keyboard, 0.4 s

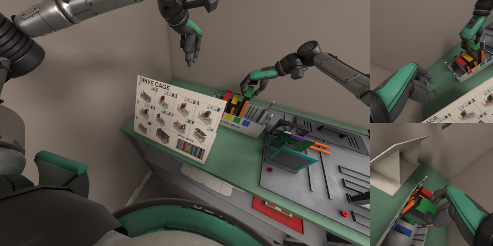R 292 354 468, -6 100 3, -86 -7 50, 20, tips 15 29 124, 24 64 125, 6 65 125, -10 43 56, -22 41 51. L 24 202 464, 1 100 0, -52 0 -85, 9, tips 15 -30 124, 15 -63 125, 6 -44 74, -10 -40 66, -21 -39 59. Base. Head 17 49. Camera 562, -1 77 64, 100 1 0

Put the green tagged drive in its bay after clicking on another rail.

R> f33 x15
